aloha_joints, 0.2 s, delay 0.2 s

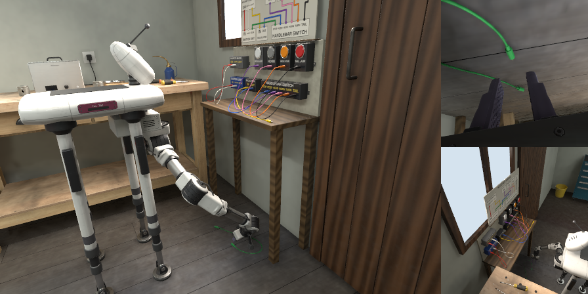R joints 88 71 -128 74 124 -62 -122, 542 -245 93, -1 62 -78, -100 -3 -1, 30. Torso joints 164. Base. Camera -112 -1271 1061, 46 82 -33, 86 -50 -5
[1.537, 1.242, -2.236, 1.286, 2.159, -1.083, -2.127, 0.27, 0.164, 0.000, 0.000, 0.000]

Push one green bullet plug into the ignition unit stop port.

[1.464, 1.218, -2.279, 1.147, 2.272, -1.094, -2.235, 0.27, 0.164, 0.000, 0.000, 0.000]
